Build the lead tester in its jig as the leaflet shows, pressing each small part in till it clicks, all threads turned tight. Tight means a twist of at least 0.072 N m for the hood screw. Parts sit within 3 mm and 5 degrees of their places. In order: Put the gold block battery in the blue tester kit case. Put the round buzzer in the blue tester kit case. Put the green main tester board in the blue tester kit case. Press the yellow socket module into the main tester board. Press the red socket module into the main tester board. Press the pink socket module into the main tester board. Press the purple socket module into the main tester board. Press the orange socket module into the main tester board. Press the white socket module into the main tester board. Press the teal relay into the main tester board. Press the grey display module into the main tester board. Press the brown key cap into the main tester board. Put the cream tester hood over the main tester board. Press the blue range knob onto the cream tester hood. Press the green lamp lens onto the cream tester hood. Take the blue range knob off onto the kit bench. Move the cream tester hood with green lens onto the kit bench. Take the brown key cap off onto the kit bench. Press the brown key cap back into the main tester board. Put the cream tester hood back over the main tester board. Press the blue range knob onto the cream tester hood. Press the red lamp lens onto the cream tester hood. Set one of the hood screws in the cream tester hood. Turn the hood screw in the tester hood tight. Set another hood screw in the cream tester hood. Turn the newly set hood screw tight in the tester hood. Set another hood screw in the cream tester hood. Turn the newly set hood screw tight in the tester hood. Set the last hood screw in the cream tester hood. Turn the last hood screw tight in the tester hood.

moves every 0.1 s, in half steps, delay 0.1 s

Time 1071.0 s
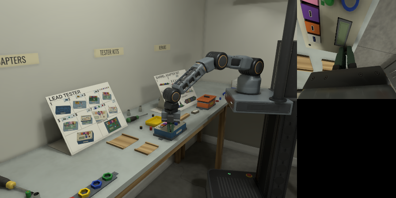C516 R530624523499600500587501451008e594534560

R498500498500618502500
R496500498498618502500
R496500500498620502500
R496500500498620502500
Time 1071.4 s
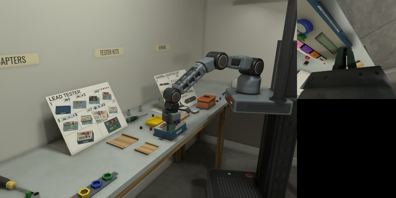C516 R530624522499600501530501404008e594535560

R496500500498618502500
R496500500498618502500
R496498500498620500500
R496498502498620500500
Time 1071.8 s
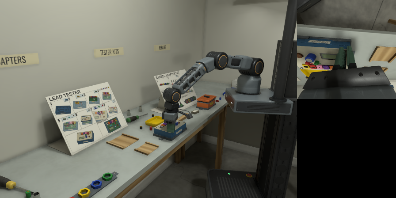C516 R530624522499600500446500416008e594535560

R498498502500618502500
R498498502500618502500
R498498502500620502500
R498498502500620500510
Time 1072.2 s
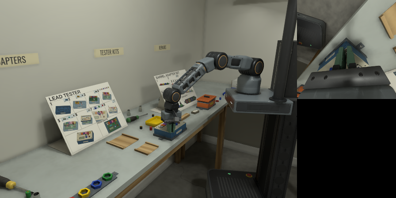C516 R529624522499600500400499499008e594535560

R498498502500618500505
R498498502500602502500
R500500502500522502500
R502500500500434500500
